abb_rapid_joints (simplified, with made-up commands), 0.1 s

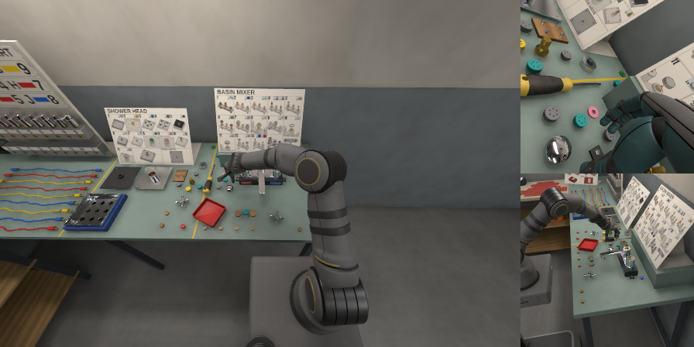R joints -2 45 39 93 -71 24 58, 526 296 896, -1 2 -100, 90 44 0, 46, tips 13 10 104, 20 69 106, 5 69 105. Torso joints 559. Base. Head 0 50. Camera 17 160 1527, 64 0 -77, 0 -100 0
MoveAbsJ [-2.4,45.4,38.6,92.9,-71.1,24.2,58.0], v10, fine, tool0;
g_MoveTo 46.5;
Set_thumb [12.9,10.3,104.4];
Set_index [19.9,69.5,105.8];
Set_middle [5.2,69.2,104.9];
Set_torso [558.7];
Set_base [0.0,0.0,0.0];
Set_head [-0.1,50.0];

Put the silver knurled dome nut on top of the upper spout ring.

MoveAbsJ [-7.1,48.3,34.8,91.9,-77.6,21.9,62.9], v200, fine, tool0;
g_MoveTo 47.2;
Set_thumb [13.0,9.5,104.4];
Set_index [19.9,69.5,104.8];
Set_middle [5.2,69.9,105.1];
Set_base [0.0,-0.1,0.0];
